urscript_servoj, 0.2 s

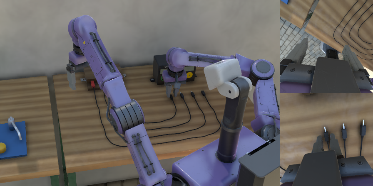R joints 123 42 69 91 -42 -107 103, 562 -218 31, 16 -7 -98, -41 -91 0, 22. L joints 147 3 15 32 54 -154 72, 543 224 284, 0 0 -100, 0 -100 0, 94. Torso joints 482. Base. Camera -641 915 1227, 63 -50 -59, -61 -79 3
servoj([2.1415, 0.7292, 1.2041, 1.5852, -0.7268, -1.8664, 1.7957]) # right
rq_move(197) # right
servoj([2.5604, 0.0464, 0.2701, 0.5670, 0.9357, -2.6899, 1.2542]) # left
rq_move(0) # left
set_torso([0.482])
set_base([0.000, 0.000, 0.0000])

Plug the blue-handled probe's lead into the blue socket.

servoj([2.1207, 0.7381, 1.1954, 1.6046, -0.7620, -1.8304, 1.7884]) # right
servoj([2.5608, 0.0465, 0.2697, 0.5679, 0.9341, -2.6883, 1.2528]) # left
set_base([0.000, 0.000, 0.0004])
